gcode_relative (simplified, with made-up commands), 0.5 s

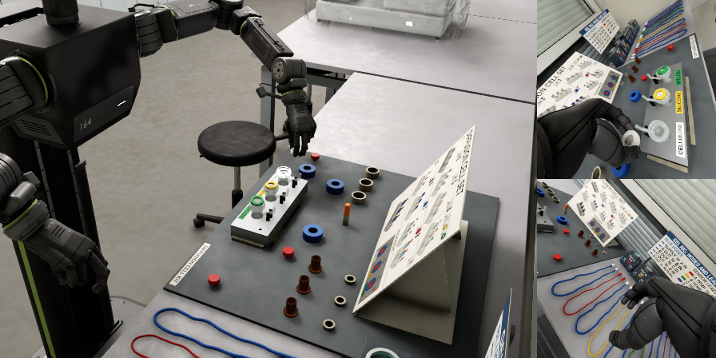R 362 -369 1026, 0 0 -100, 97 26 0, 42, tips 13 12 105, 20 66 105, 5 67 105, -8 33 55, -18 33 50. L 448 313 936, 0 0 -100, -70 71 0, 23, tips 13 -21 104, 20 -55 106, 5 -57 105, -9 -35 47, -18 -35 43. Base. Camera 858 -802 1602, -33 77 -54, 91 41 3

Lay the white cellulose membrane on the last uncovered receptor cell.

T1 G91 G1 X0.0 Y-0.5 Z-0.2 A0.0 B0.0 C0.0 S42.2
T2 G91 G1 X-7.1 Y-10.5 Z-14.2 A0.2 B0.1 C0.1 S7.3
T2 M100 (thumb) -1.0 1.1 0.0
T2 M100 (index) 1.0 -0.7 0.0
T2 M100 (middle) 0.0 -0.5 0.3
T2 M100 (ring) 0.2 -0.8 -1.0
